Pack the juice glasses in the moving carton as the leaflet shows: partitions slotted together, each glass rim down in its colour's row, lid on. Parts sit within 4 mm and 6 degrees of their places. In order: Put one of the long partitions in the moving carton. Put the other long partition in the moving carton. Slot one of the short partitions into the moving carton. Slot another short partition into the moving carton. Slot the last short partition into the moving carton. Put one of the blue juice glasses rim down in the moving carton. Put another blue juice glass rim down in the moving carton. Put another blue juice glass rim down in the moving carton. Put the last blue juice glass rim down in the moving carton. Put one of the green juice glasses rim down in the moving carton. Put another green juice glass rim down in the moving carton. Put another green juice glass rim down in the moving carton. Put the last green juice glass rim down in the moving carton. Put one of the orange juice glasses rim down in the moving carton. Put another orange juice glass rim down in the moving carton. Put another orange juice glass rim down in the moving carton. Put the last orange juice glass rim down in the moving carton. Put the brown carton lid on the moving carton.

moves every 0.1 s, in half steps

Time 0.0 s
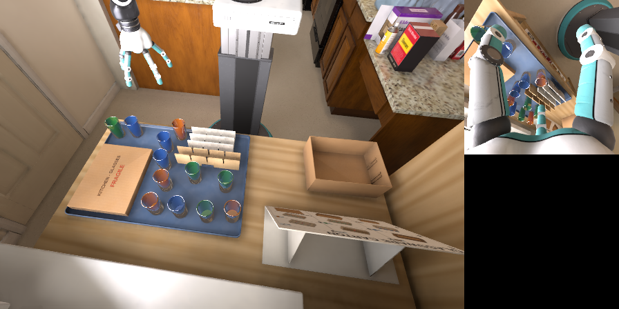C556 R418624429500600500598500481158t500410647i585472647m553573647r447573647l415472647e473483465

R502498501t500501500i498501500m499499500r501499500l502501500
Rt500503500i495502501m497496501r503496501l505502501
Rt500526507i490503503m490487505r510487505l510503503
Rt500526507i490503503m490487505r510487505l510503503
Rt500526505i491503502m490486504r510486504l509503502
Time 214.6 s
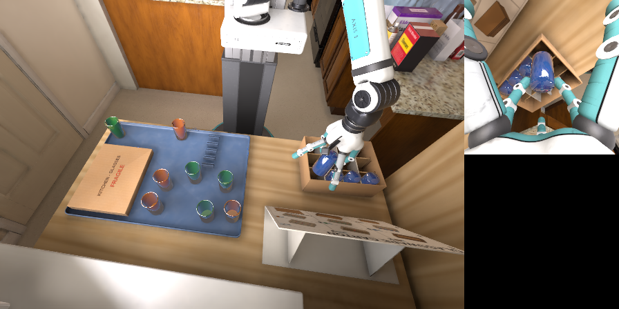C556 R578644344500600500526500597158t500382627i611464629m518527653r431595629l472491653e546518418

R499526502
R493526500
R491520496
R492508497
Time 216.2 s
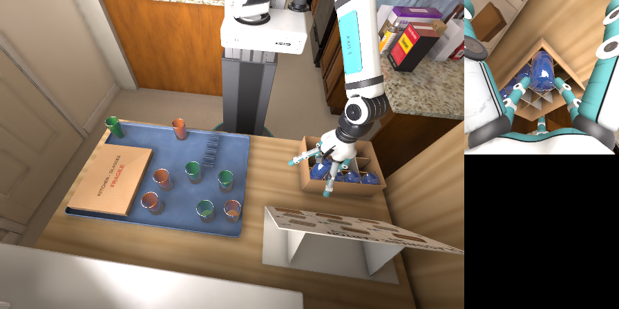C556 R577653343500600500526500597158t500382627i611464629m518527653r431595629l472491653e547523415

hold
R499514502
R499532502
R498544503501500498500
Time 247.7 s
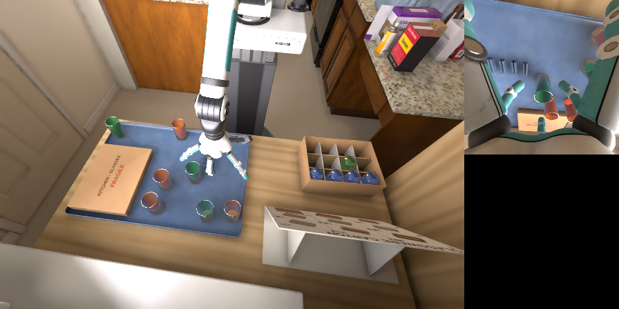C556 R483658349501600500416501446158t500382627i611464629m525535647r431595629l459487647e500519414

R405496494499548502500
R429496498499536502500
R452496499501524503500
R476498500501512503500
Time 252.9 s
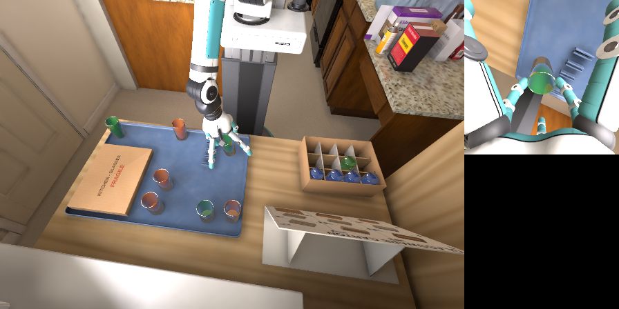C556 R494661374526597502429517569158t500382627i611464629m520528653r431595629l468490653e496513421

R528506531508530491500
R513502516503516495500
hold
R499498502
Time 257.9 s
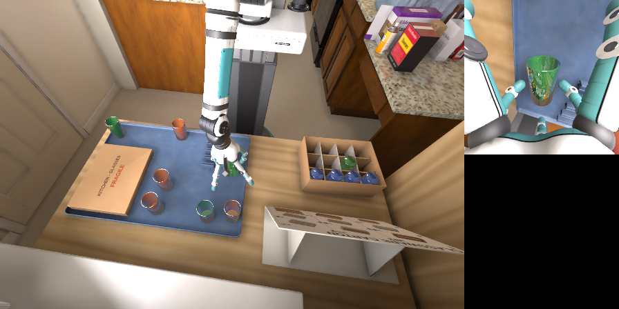C556 R499682359522597501439513578158t500382627i611464629m525534648r431595629l461487647e498531406

R495504557502506501500
R496502541503504499500
R498500521
R499500509
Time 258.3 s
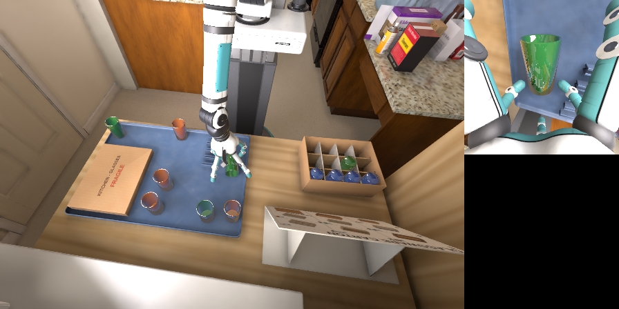C556 R498682368522597501441513580158t500382627i611464629m524533647r431595629l461487647e496529408

hold
hold
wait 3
Rm498497501l504502501
hold
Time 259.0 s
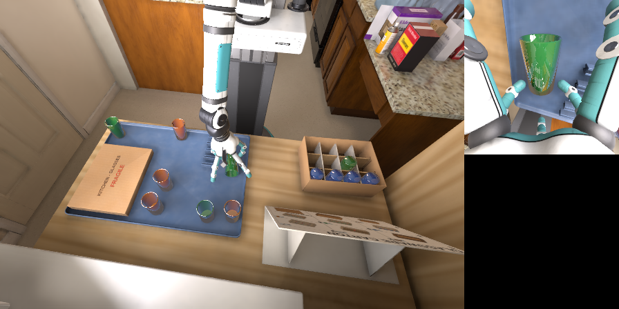C556 R498682368522597501441513580158t500382627i611464629m523532648r431595629l463488647e496529408

Rm498497501l504501501
Rm497496501l504501501
Rl504501501
Rm497496501l504501501
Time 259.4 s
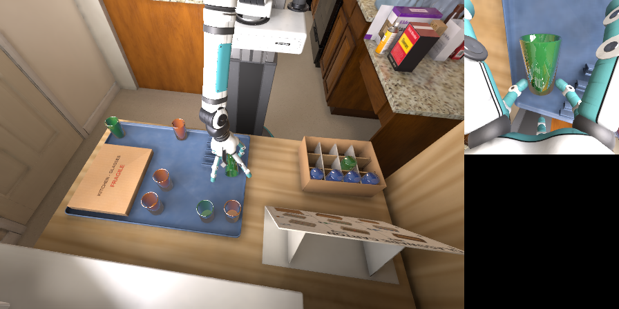C556 R498682368522597501441513580158t500382627i611464629m520528649r431595629l467489649e496529408

Rm497496501l504501501
Rl504501501
Rm497496501l504502501
hold
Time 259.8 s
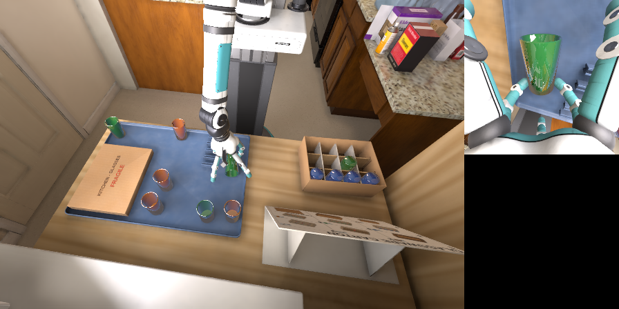C556 R498682368522597501441513580158t500382627i611464629m518525651r431595629l469490651e496529408

Rl504502501
Rm497497500l504503500
Rm497497500l504503500
R499498502l504503500
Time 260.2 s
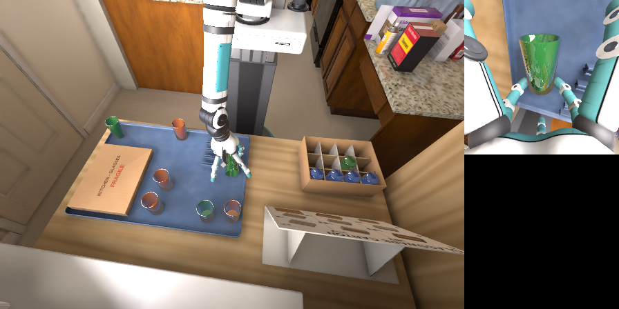C556 R498682368522597501441513580158t500382627i611464629m518524652r431595629l469490652e496529408

R499494502499500502500m496497500l504504500
R501486498498502506500
R503478492498502511500
R503470488498500518500
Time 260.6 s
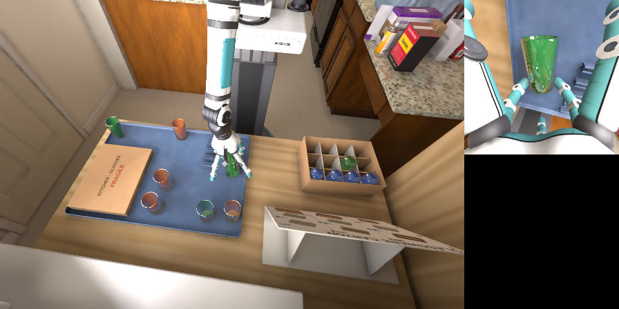C556 R499680367518598500441511580158t500382627i611464629m518525653r431595629l469491653e499526409

R504464483499500523500
R505462475500500524500
R504462469500500522500
R501466462498500513500
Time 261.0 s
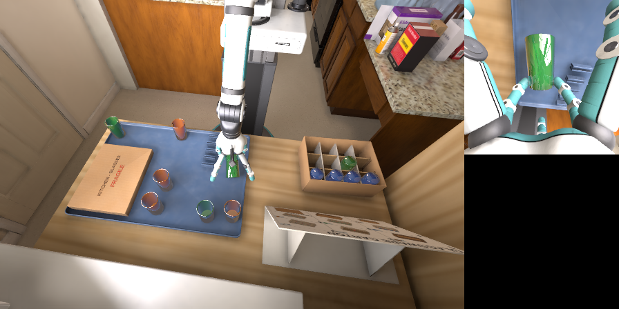C556 R499671360500600500440501580158t500382627i611464629m518524653r431595629l469491653e506521411

R500470461
R499476458
R500484454498500499500
R500492454
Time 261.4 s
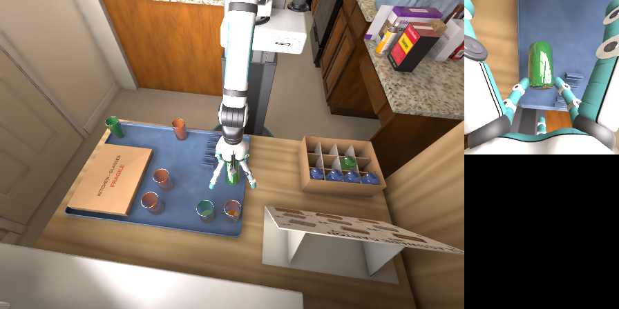C556 R499667350500600499440501580158t500382627i611464629m518524653r431595629l469492653e508521411

R499498456497500501500
R499502458496500499500
R499506466
R498502477
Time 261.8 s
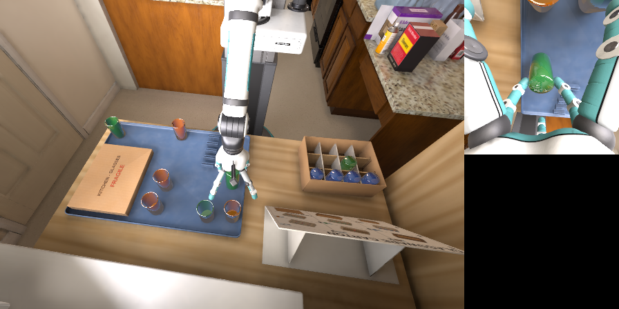C556 R499668342500600497440502580158t500382627i611464629m518524653r431595629l469491653e508526408

R498498492
R498488499
R499476502
R501456503
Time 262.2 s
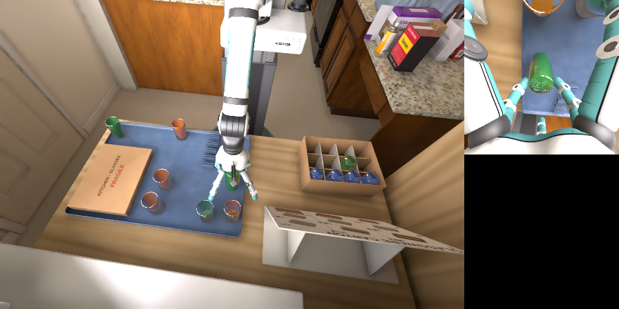C556 R500665341500600497440502580158t500382627i611464629m518524653r431595629l469491653e508525408

R507440504
R536434507500494500500
R570442514500486500500
R599456518502480501500
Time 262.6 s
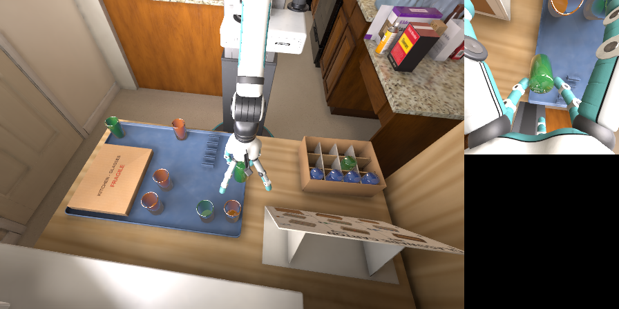C556 R510652343500600497435503576158t500382627i611464629m518524653r431595629l469491653e513516414

R614468521502476501500
R619474520502476501500
R619474520500476500500
R618474522501476498500
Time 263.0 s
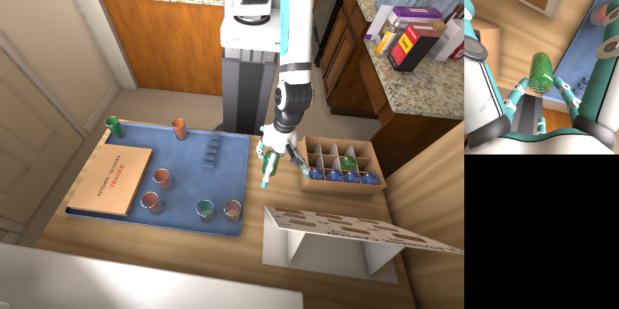C556 R533648346499600497423501564158t500382627i611464629m518524653r431595629l469491653e525512419

R618472522501476498500
R618472522501476498500
R620472523501476498500
R620472523503476499500
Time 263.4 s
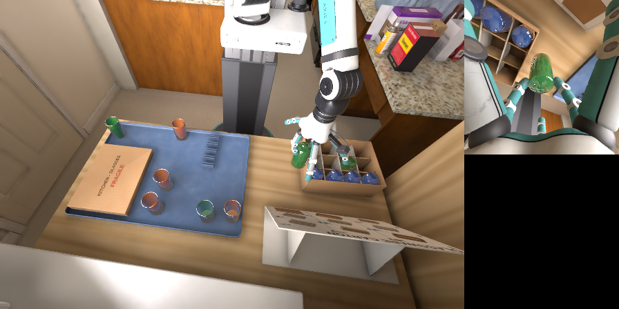C556 R563642351500600498412500547158t500382627i611464629m518524653r431595629l469491653e537510423

R618472522503476499500
R618474522501476498500
R614476521501476498500
R597488517501480498500
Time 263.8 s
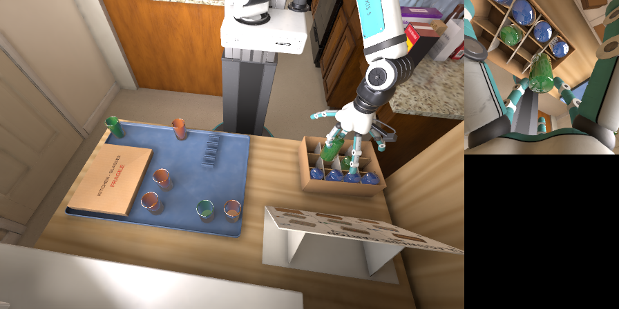C556 R588637355500600499405500531158t500382627i611464629m518524653r431595629l469491653e548511426

R575504514501486498500
R539522510500492500500
R511532505
R499520502
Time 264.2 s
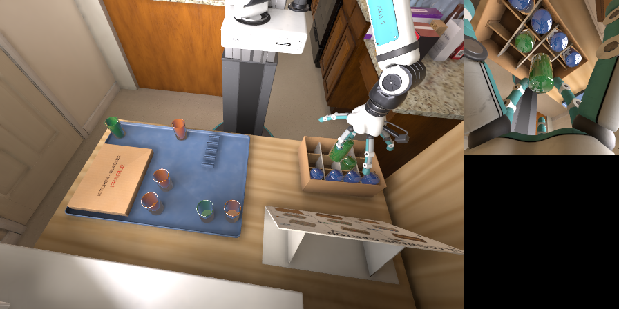C556 R596642357499600500403499526158t500382627i611464629m518524653r431595629l469491653e554515425

hold
R497496501
hold
hold
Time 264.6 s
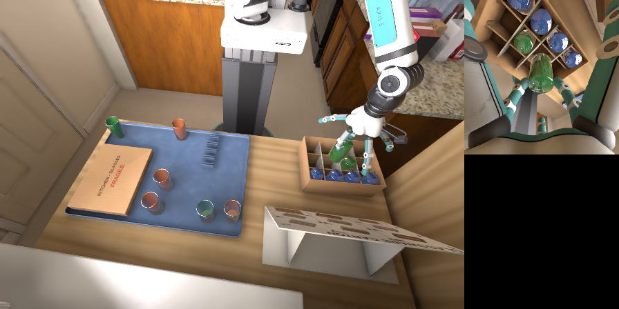C556 R596642357499600499403500526158t500382627i611464629m518524653r431595629l469491653e554516425

R498498503
hold
hold
R499496502
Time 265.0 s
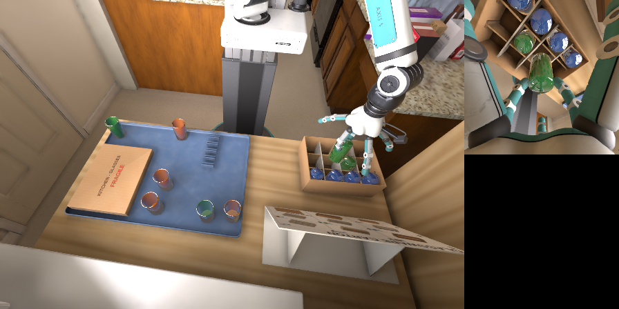C556 R596642357500600499403500526158t500382627i611464629m518524653r431595629l469491653e554516425

hold
hold
hold
hold
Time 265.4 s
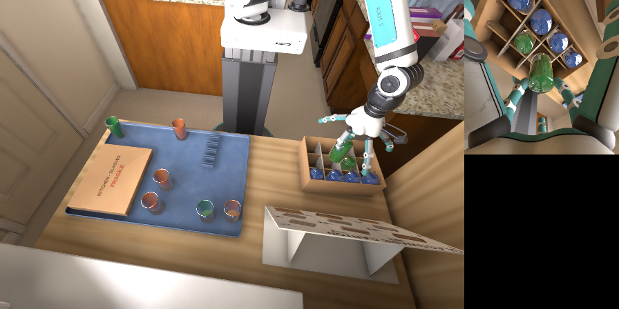C556 R596642357499600499403500526158t500382627i611464629m518524653r431595629l469491653e554516425

R496496502
hold
hold
hold
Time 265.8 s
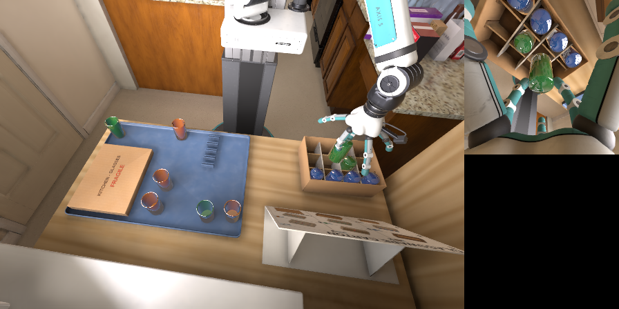C556 R596642357500600499403500526158t500382627i611464629m518524653r431595629l469491653e554515425

R497504505501500498500
R495514504
R495524504
R498528503
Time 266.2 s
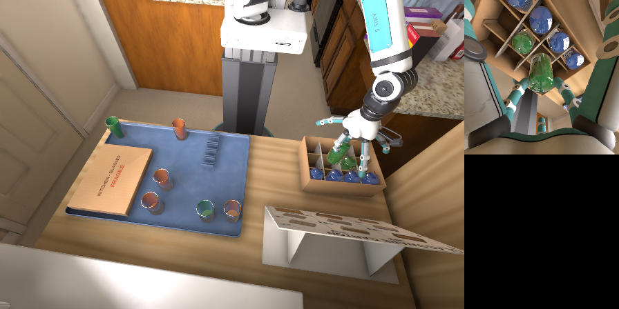C556 R595647357500600500403500526158t500382627i611464629m518524653r431595629l469491653e554517424

R499526504
R499518502
R499508502
hold
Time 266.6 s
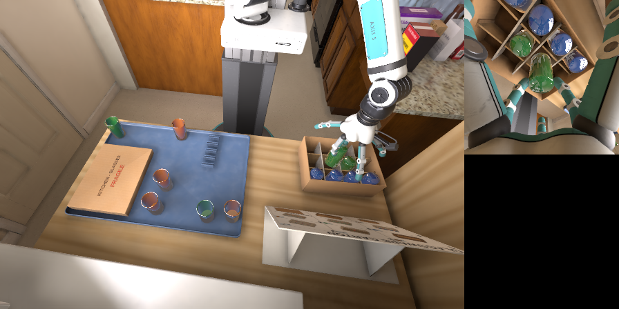C556 R595650357500600500403500526158t500382627i611464629m518524653r431595629l469491653e555519422

hold
hold
R498498503
hold
